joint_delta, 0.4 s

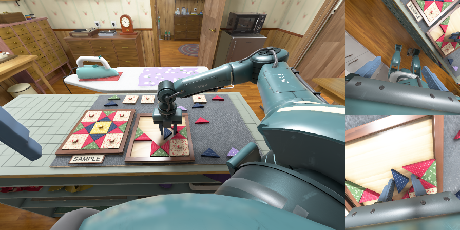R joints 95 56 -110 115 -95 74 94, 405 -242 28, 0 0 -100, -58 -81 0, 44. L joints 146 37 -101 120 -40 90 -101, 269 106 332, 0 0 -100, 0 -100 0, 110. Torso joints 397. Base. Head -35 43. Camera 97 -48 470, 60 -42 -68, -58 -82 0

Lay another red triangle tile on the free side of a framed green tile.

R506473498483513533503500 L499501500500499500499500 E501500
